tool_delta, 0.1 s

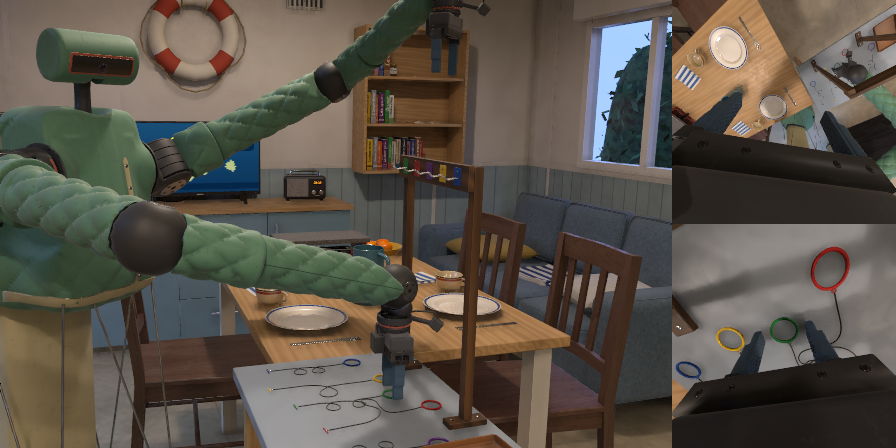R 121 543 1259, 0 100 0, 22 0 -98, 57. L 253 -105 1586, 0 100 0, -46 0 -89, 110. Camera 1322, 0 17 99, 100 -1 0

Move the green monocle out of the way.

R499500505 L500500500500500500500
